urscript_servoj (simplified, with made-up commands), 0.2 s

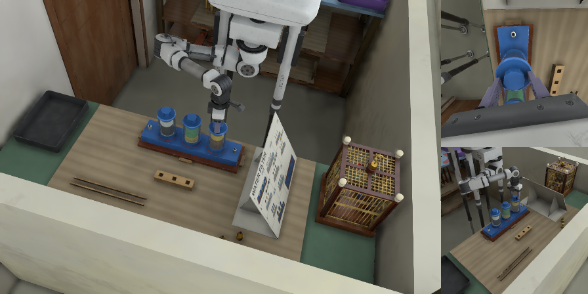R joints 83 94 -71 143 -72 97 -39, 513 -50 225, 0 0 -100, 98 20 0, 56. Torso joints 673. Base. Camera 1520 170 1446, -59 -12 -80, -28 96 7
servoj([1.4433, 1.6459, -1.2461, 2.5006, -1.2633, 1.6960, -0.6809])
rq_move(126)
set_torso([0.673])
set_base([0.000, 0.000, 0.0000])

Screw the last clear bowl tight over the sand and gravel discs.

servoj([1.4407, 1.6517, -1.2507, 2.4958, -1.2617, 1.6906, -1.1627])
set_base([0.000, 0.000, -0.0001])
